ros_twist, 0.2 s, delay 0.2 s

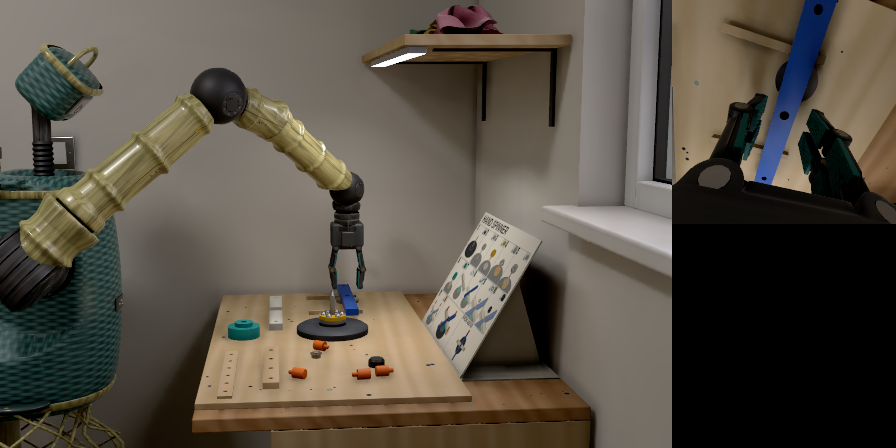R 700 279 77, 0 -1 -100, 100 8 0, 50. Camera 696 -1839 519, -1 99 -14, 100 1 -1

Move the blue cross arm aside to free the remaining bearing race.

twist: {linear: {x: 0.006, y: -0.001, z: -0.063}, angular: {x: 0.00, y: 0.00, z: 0.00}}
gripper: {position: 0.050}
